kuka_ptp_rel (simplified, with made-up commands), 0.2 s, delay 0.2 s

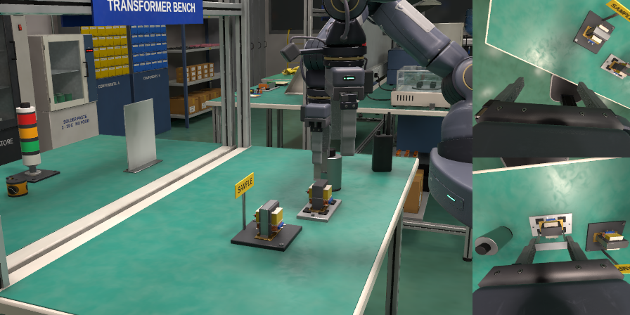R joints 2 44 38 101 -49 64 -99, 436 -50 134, 0 0 -100, 35 94 0, 60. L joints -1 16 0 98 -22 68 10, 438 264 238, 0 0 -100, 0 -100 0, 110. Torso joints 474. Base. Camera 569 1132 429, 5 -97 -24, -100 -4 -2

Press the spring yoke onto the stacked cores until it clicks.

R: PTP_REL {A1 -0.06, A2 0.81, A3 -0.64, A4 0.34, A5 -0.79, A6 -1.03, A7 0.50}
R: GRIP(49.7)
